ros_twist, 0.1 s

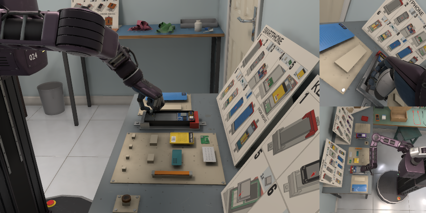R 464 6 829, -3 0 -100, 100 5 -3, 2, tips 15 28 91, 15 47 92, 6 38 53, -8 36 47, -19 35 43. Base. Camera 610 -838 1234, -13 90 -41, 99 12 -4

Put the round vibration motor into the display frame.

twist: {linear: {x: -0.003, y: -0.005, z: -0.004}, angular: {x: 0.00, y: 0.10, z: 0.00}}
gripper: {position: 0.000}
thumb: {thumb_x: 0.000, thumb_y: 0.000, thumb_z: 0.000}
index: {index_x: 0.000, index_y: 0.000, index_z: 0.000}
middle: {middle_x: 0.000, middle_y: 0.000, middle_z: 0.000}
ring: {ring_x: 0.000, ring_y: 0.000, ring_z: 0.000}
little: {little_x: 0.000, little_y: 0.000, little_z: 0.000}
cmd_vel: {linear: {x: 0.000, y: 0.000}, angular: {z: 0.00}}
